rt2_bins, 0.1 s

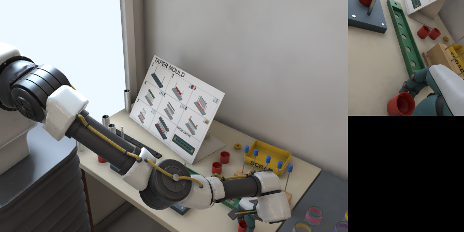R 328 -593 807, 0 0 -100, 76 64 0, 31, tips 15 24 124, 24 70 126, 6 70 125, -10 40 60, -21 40 54. Base. Camera -439 -762 1729, 72 40 -56, 50 -87 1

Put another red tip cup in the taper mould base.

0 128 128 128 128 128 128 212 128 128 128 128 128 128 128 128 128 128 129 127 128 128 128 128 128 128
